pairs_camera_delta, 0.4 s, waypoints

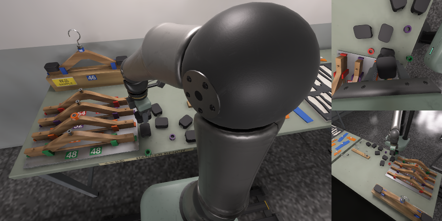R -96 19 616, 0 63 78, 48 68 -55, 47. Base. Camera 626, 0 -62 -79

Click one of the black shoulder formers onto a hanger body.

position x=-72 y=+60 z=-5 rotation rx=+1.0 ry=+10.7 rz=+13.3 grip=-10
